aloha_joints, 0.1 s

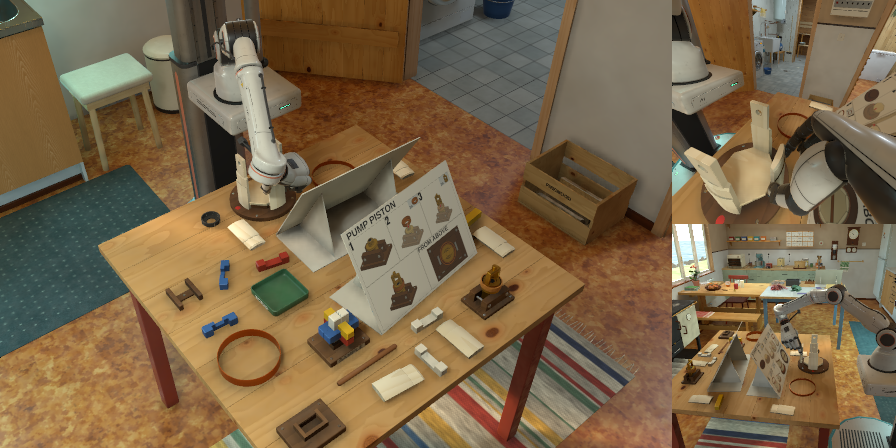R joints 25 53 66 -115 -127 112, 534 -168 118, -47 -5 -88, -8 100 -1, 32, tips 21 31 176, 21 103 178, 9 64 89, -14 61 80, -31 60 72. Torso joints 535. Base. Camera 1933 -1052 1464, -58 46 -68, 62 78 0
[0.433, 0.932, 1.144, -2.010, -2.212, 1.957, 0.23, 0.021, 0.031, 0.176, 0.021, 0.103, 0.178, 0.009, 0.064, 0.089, -0.014, 0.061, 0.080, -0.031, 0.060, 0.072, 0.535, 0.000, 0.000, 0.000]

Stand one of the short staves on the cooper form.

[0.435, 0.931, 1.154, -2.015, -2.195, 1.941, 0.12, 0.022, 0.062, 0.168, 0.025, 0.073, 0.170, 0.009, 0.064, 0.089, -0.015, 0.061, 0.079, -0.031, 0.060, 0.072, 0.535, 0.000, 0.000, 0.000]
